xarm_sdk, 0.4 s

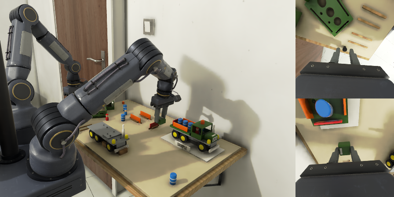R 583 -123 78, 0 14 -99, -100 -1 0, 35. L 371 322 57, 0 0 -100, -97 -26 0, 31. Base. Camera -162 -840 531, 64 69 -33, 74 -67 2
right.set_servo_cartesian([583.4, -122.5, 77.5, -179.8, 8.0, -89.5])
right.set_gripper_position(268)
left.set_servo_cartesian([370.7, 322.4, 57.0, 179.9, 0.0, -74.8])
left.set_gripper_position(236)
base.move(0.0, 0.0, 0.0)

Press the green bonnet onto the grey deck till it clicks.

right.set_servo_cartesian([472.2, -130.9, 149.5, -179.9, 7.9, -128.3])
right.set_gripper_position(191)
left.set_servo_cartesian([370.0, 322.3, 57.4, 180.0, 0.0, -74.8])
base.move(0.0, 0.1, 0.0)
